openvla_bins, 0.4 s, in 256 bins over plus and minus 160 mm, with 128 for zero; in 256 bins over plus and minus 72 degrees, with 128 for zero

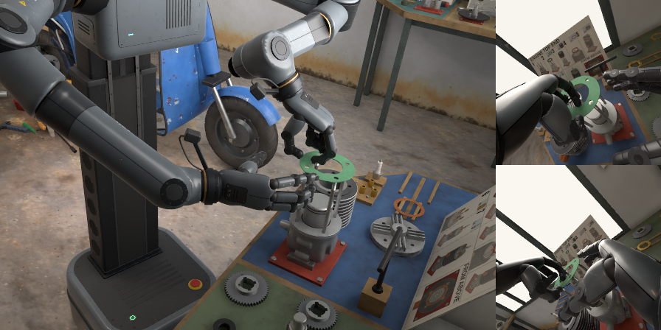R 69 9 938, 65 -30 70, 74 42 -52, 96, tips 17 -13 122, 29 106 123, 6 107 125, -18 107 121. L 118 -10 988, -8 86 50, -97 -19 16, 7, tips 18 -29 107, 25 -61 110, 6 -44 65, -13 -42 58. Base. Camera 755, 9 -83 -55

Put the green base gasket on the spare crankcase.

129 127 130 128 128 128 255 128 128 128 128 128 128 128 128 128 128 128 128 128 131 130 128 128 128 0 128 128 128 128 128 128 128 128 128 128 128 128 128 128 128
